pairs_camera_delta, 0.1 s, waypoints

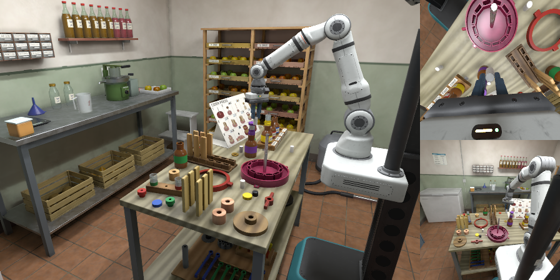R 234 -122 1383, 0 94 35, -92 14 -38, 21. Base. Camera 647, 0 -93 -35

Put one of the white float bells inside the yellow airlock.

position x=+60 y=-59 z=+127 rotation rx=+0.3 ry=+0.0 rz=+0.0 grip=-2
